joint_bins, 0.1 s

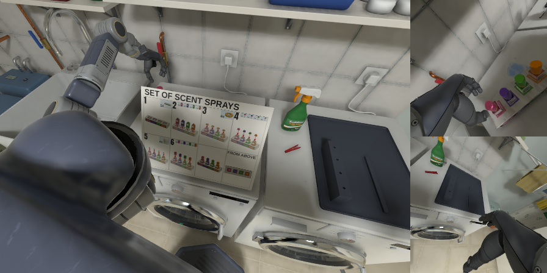R joints 95 50 -57 131 62 -102 11, 344 -341 204, 0 0 -100, 100 0 0, 96, tips 15 -12 123, 21 106 124, 4 106 125, -13 107 122, -28 104 102. L joints 80 75 -59 56 78 -74 -31, 480 626 182, 0 0 -100, -100 -3 0, 42, tips 15 -18 124, 24 -75 125, 6 -75 125, -10 -40 61, -22 -40 55. Torso joints 617. Base. Head 39 52. Camera 91 49 621, 48 39 -79, 63 -78 0

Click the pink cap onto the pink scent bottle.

127 129 129 128 129 127 129 255 128 128 128 128 128 128 128 128 128 128 128 128 128 128 128 130 134 129 136 130 122 137 112 128 128 128 128 128 128 128 128 128 128 128 128 128 128 128 127 128 128 128 128 128
